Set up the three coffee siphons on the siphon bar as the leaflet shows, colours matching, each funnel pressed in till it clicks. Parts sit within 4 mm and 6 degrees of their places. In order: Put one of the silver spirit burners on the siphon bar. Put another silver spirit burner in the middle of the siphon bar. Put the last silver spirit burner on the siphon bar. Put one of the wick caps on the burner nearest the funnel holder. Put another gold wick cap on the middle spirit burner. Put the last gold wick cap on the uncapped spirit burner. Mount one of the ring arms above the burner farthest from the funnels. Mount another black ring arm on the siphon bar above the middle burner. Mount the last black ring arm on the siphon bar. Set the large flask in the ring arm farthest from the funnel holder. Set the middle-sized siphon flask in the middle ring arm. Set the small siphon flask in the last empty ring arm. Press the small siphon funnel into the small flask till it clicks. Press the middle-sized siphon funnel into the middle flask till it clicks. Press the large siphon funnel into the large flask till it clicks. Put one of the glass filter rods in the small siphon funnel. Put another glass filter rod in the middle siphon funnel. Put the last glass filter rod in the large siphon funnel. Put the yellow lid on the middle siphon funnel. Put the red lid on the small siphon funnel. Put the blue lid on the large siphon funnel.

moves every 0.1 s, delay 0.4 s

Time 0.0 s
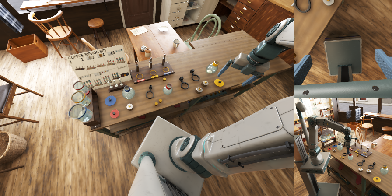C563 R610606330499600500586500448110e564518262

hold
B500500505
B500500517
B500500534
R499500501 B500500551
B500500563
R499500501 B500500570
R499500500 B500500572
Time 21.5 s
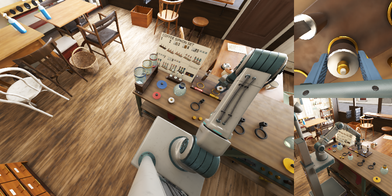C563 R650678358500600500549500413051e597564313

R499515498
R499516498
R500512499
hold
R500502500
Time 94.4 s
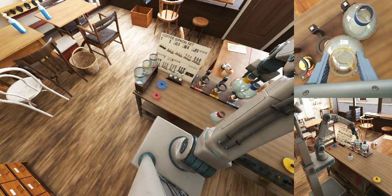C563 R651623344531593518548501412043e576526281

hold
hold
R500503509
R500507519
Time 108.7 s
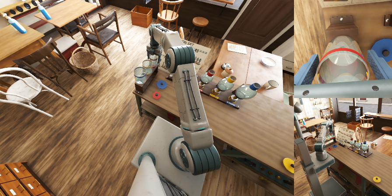C563 R514649413499600500586500449068e534571330

hold
hold
hold
hold
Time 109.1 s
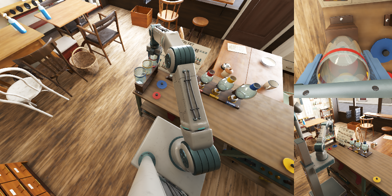C563 R514649413500600500586500449068e533571330

R500491500
R500480500
R500469500
R500463499
R501461499
R503460499
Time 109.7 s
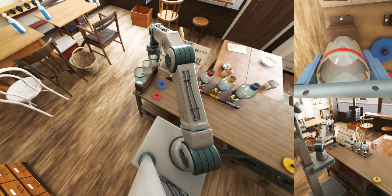C563 R514646413500600500586500449068e534570329

R513463495
R526467490
R540474486
R548481483
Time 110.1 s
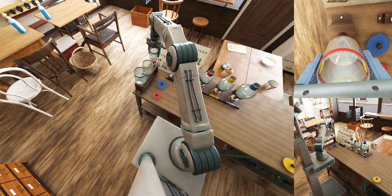C563 R514632413500600500586500449068e534567328

R552487481500500499500
R553488481
R553488481
R553489481
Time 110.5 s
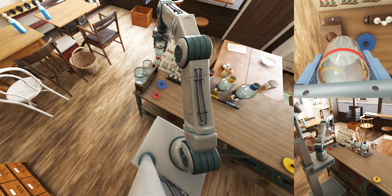C563 R526620409499600500586501449068e539557323

R552489481
R552489481
R552488481
R553488481
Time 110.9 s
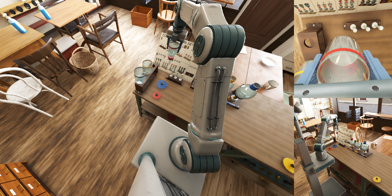C563 R548615401500600500586500449068e549546314

R552488481501500499500
R552489481
R552489481
R552489481
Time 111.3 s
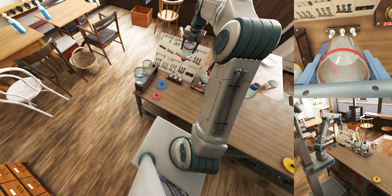C563 R573610392500600501586500449068e560538305

R552489481
R552489481
R549492482
R544496484
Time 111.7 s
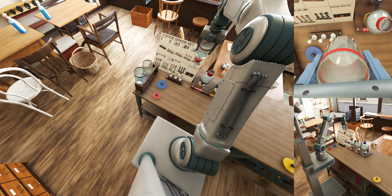C563 R594606384501600502586500449068e568535300

R532502488
R520507493
R509507497
hold
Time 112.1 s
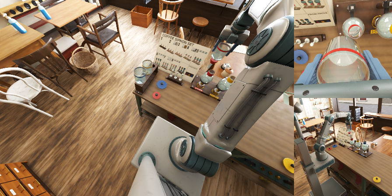C563 R615602377501600502586500449068e576535297

hold
hold
hold
R499509500
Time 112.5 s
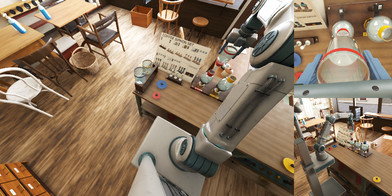C563 R620605375501600502586500449068e578536297

R499519500
R500527500
R501529500
R500528500
R500524500
